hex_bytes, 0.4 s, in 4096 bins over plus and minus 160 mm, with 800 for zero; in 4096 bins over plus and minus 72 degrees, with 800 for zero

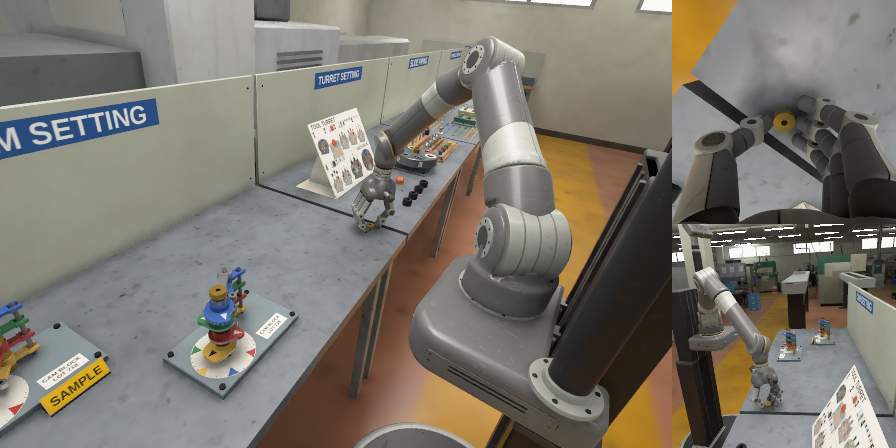R 172 607 1083, -7 100 -2, -97 -7 -25, 29, tips 0 -27 175, 30 25 177, 0 25 178, -30 23 177. Base. Camera 1482, 4 50 87, 100 -9 0

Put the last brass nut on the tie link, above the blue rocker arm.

88F8C26C180280979EEA28008217F68007F18008007CF7FA8007F17FF800800800
